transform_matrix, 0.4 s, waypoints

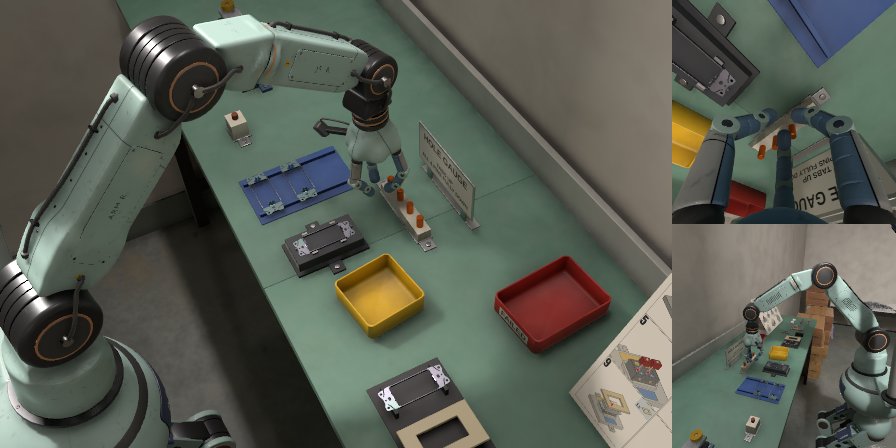R 531 112 918, 2 -2 -100, 96 27 1, 21, tips 0 -18 146, 16 9 147, -17 10 146. Base. Camera 108 -754 1940, 24 61 -76, 89 -45 -8
matrix: -0.266 0.964 0.017 0.531 0.964 0.266 -0.024 0.112 -0.028 0.010 -1.000 0.918; gripper: 0.021; thumb: 0.000 -0.018 0.146; index: 0.016 0.009 0.147; middle: -0.017 0.010 0.146
base: 0.000 0.000 0.000

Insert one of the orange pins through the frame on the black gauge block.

matrix: -0.476 0.879 0.009 0.565 0.879 0.476 0.002 0.127 -0.003 0.009 -1.000 0.917; gripper: 0.020; index: 0.015 0.009 0.146; middle: -0.015 0.009 0.146
